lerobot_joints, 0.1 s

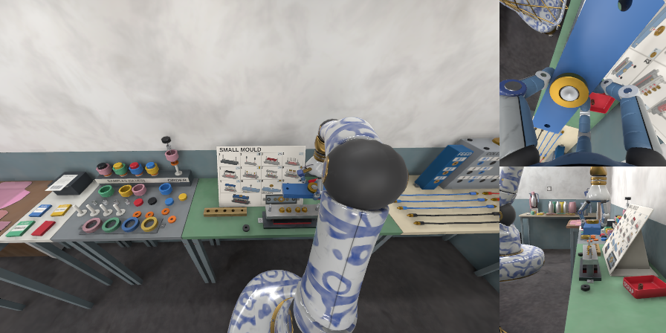R joints 9 14 -15 99 4 67 -18, 456 -163 201, 0 0 -100, 99 -14 0, 46, tips 0 -53 146, 14 14 143, -16 14 143. Torso joints 468. Base. Camera 25 141 702, 76 -9 -65, -11 -99 0
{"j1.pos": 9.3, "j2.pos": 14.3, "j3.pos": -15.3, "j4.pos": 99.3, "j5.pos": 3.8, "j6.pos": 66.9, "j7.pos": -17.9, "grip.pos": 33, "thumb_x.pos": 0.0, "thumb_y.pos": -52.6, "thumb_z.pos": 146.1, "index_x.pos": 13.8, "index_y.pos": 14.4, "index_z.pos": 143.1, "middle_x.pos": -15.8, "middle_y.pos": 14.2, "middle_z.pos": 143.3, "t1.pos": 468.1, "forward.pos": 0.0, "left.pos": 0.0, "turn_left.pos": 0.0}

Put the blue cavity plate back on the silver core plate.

{"j1.pos": 5.6, "j2.pos": 12.8, "j3.pos": -13.3, "j4.pos": 104.1, "j5.pos": 3.4, "j6.pos": 63.9, "j7.pos": -13.5, "grip.pos": 22, "thumb_x.pos": 0.0, "thumb_y.pos": -9.3, "thumb_z.pos": 133.3, "index_x.pos": 8.2, "index_y.pos": -14.6, "index_z.pos": 131.4, "middle_x.pos": -10.6, "middle_y.pos": -13.6, "middle_z.pos": 132.8, "t1.pos": 468.4, "forward.pos": 0.1, "left.pos": 0.0, "turn_left.pos": 0.0}
